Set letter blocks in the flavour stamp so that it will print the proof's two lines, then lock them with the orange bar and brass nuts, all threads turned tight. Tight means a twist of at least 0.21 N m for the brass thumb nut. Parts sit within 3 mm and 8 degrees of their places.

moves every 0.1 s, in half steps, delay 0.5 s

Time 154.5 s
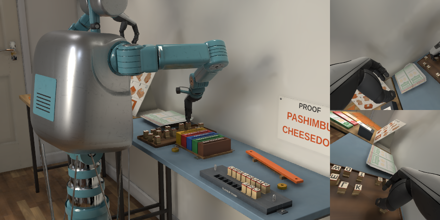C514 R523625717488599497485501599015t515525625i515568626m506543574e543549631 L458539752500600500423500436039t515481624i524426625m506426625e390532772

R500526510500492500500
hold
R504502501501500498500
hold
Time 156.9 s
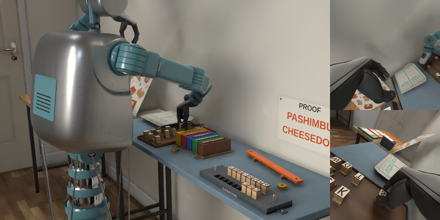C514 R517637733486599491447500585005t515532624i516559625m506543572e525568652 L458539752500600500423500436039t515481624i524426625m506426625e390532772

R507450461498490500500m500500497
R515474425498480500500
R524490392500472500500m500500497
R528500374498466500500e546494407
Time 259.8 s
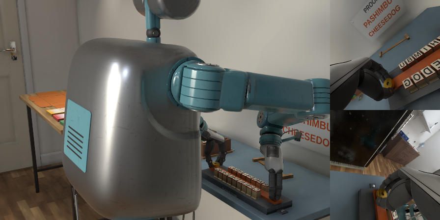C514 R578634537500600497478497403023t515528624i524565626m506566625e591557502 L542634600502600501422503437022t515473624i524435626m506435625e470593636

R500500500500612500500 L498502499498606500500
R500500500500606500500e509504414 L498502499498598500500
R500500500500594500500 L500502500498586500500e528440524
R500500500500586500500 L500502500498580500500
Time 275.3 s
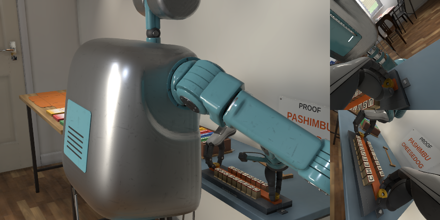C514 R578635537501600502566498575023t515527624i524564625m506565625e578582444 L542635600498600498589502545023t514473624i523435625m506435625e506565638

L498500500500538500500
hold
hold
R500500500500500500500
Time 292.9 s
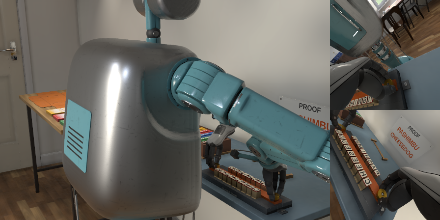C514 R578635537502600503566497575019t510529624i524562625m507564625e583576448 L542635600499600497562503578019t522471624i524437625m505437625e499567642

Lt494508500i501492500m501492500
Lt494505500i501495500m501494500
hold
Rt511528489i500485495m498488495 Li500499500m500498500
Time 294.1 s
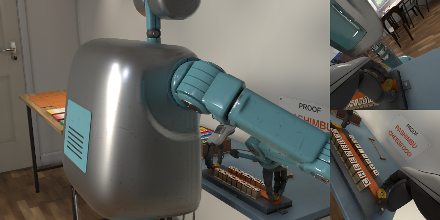C514 R578635537502600503567497575026t513525624i520567626m507566625e583576448 L542635599499600497562503578040t516481624i524426626m506426625e499567642

R500422500t501498500m499503500e517462504 L500422500
R500448500i502500500 L500448500
R500476500 L500476500
hold
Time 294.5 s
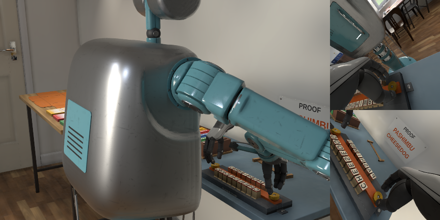C514 R578623537502600503567496574038t514520624i521573626m507572625e585572448 L542623599499600497562503578040t516481624i524426626m506426625e498563644

R500500500
hold
hold
hold
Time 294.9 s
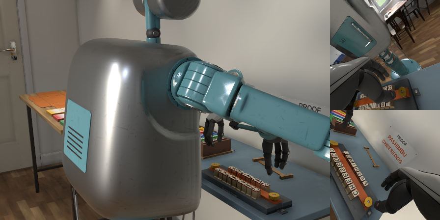C514 R578613537502600503567497574040t515519624i523574626m506574625e588566448 L542613600499600497562503578040t516481624i524426626m506426625e497557646

hold
hold
hold
hold
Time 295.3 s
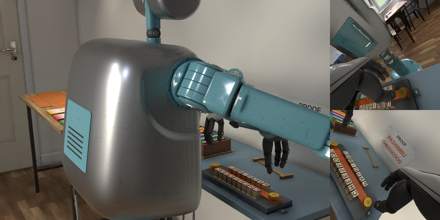C514 R578613537502600503567497574040t515519624i523574626m506574625e588566448 L542613600499600497562503578040t516481624i524426626m506426625e497557646

hold
hold
hold
hold
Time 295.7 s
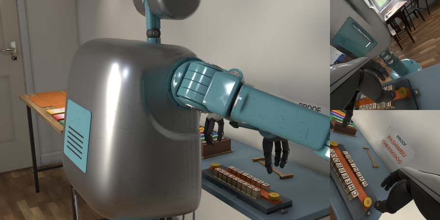C514 R578613537502600503567497574040t515519624i523574626m506574625e588566448 L542613600499600497562503578040t516481624i524426626m506426625e497558646

done
